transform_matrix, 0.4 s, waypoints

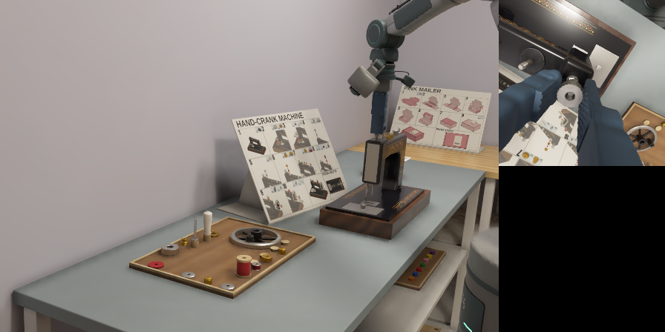R 328 -475 264, -1 1 -100, 21 98 1, 24. Base. Camera 498 1157 521, 10 -97 -23, -99 -11 5
matrix: -0.978 0.207 -0.010 0.328 0.207 0.978 0.008 -0.475 0.012 0.006 -1.000 0.264; gripper: 0.024
base: 0.000 0.000 0.000

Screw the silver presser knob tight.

matrix: -0.415 0.910 -0.004 0.338 0.910 0.415 0.002 -0.482 0.003 -0.002 -1.000 0.264; gripper: 0.019
